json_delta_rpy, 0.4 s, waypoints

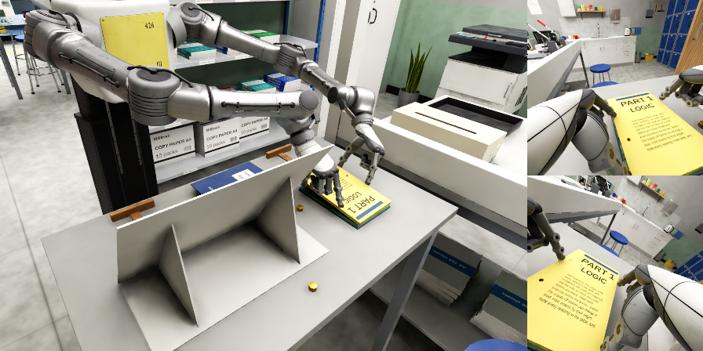R 769 56 43, 4 8 -100, 96 -28 2, 74, tips 9 -8 133, 20 118 132, 7 47 81, -11 43 72. L 804 208 46, -11 -50 -86, -98 19 1, 66, tips 9 9 132, 20 -99 138, 6 -47 81, -11 -43 71. Base. Camera 1054 -636 565, -48 69 -55, 81 59 4

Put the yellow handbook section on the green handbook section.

{"right": {"position": {"x": 0.4, "y": 4.2, "z": 1.6}, "rotation": {"roll": 0.3, "pitch": -0.1, "yaw": -0.8}, "grip": 0.67, "thumb": {"thumb_x": 0.3, "thumb_y": 1.5, "thumb_z": 0.3}, "index": {"index_x": -3.6, "index_y": -4.7, "index_z": 1.6}, "middle": {"middle_x": -0.2, "middle_y": -0.3, "middle_z": 0.5}, "ring": {"ring_x": 0.6, "ring_y": -0.3, "ring_z": -0.2}}, "left": {"position": {"x": -1.1, "y": -5.2, "z": -0.3}, "rotation": {"roll": -0.5, "pitch": 0.2, "yaw": 0.3}, "grip": 0.67, "thumb": {"thumb_x": 0.1, "thumb_y": -3.1, "thumb_z": 0.7}, "index": {"index_x": -4.1, "index_y": -13.4, "index_z": -3.1}, "middle": {"middle_x": -0.2, "middle_y": 0.3, "middle_z": 0.5}, "ring": {"ring_x": 0.6, "ring_y": 0.3, "ring_z": -0.2}}, "base": {"forward": -0.2, "left": 0.0, "turn_left": 0.0}}
